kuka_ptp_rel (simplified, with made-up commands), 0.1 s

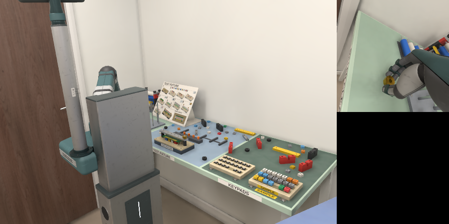R joints 36 63 67 12 0, 660 -414 907, 0 -1 -100, 81 -58 1, 19, tips 15 28 124, 24 61 126, 6 63 125. Torso joints 711. Base. Camera -987 507 1518, 72 -62 -30, -66 -74 -6

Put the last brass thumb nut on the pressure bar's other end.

PTP_REL {A1 0.92, A2 -3.69, A3 5.05, A4 -1.57, A5 0.02}
GRIP(3.7)
SET_thumb({thumb_x -0.6, thumb_y 1.6, thumb_z -1.1})
SET_index({index_x -0.3, index_y -1.3, index_z -0.5})
SET_middle({middle_x 0.1, middle_y -1.0, middle_z -0.6})
